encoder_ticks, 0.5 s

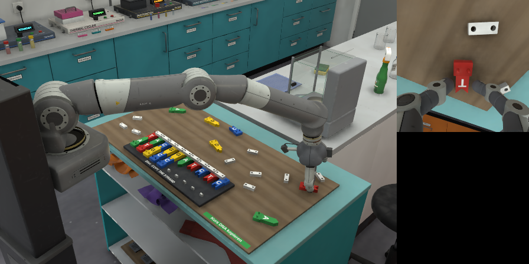R joints 38 82 -4 32 -16 69 -77, 672 -514 43, 9 -10 -99, 95 31 5, 30, tips 0 -28 176, 30 124 157, 0 26 178, -30 125 157. Torso joints 881. Base. Camera -447 -903 945, 66 53 -53, 63 -78 0
2485,2979,2002,2417,1870,2828,1173,30,0,-28,176,30,124,157,0,26,178,-30,125,157,881,0,0,2048

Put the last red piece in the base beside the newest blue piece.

2486,2993,2002,2404,1871,2826,1175,16,0,-22,176,30,125,158,0,20,178,-30,125,157,881,0,0,2048
